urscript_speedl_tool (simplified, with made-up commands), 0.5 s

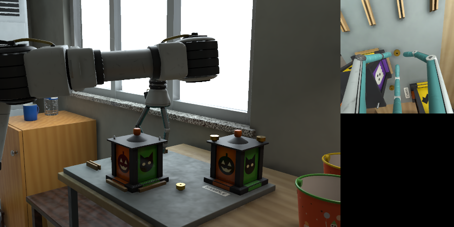R -40 334 1167, 0 100 0, 100 0 1, 41, tips 0 -27 199, 23 14 199, -23 14 199. Base. Camera 1224, 0 18 98, 100 -1 0

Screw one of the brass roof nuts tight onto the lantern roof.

speedl(in_tool([-0.002, 0.000, 0.025, 0.00, 0.00, 0.00]), a=5)
rq_move(194)
set_thumb([0.000, 0.000, 0.000])
set_index([0.000, 0.000, 0.000])
set_middle([0.000, 0.000, 0.000])
set_base([0.000, 0.000, 0.000])
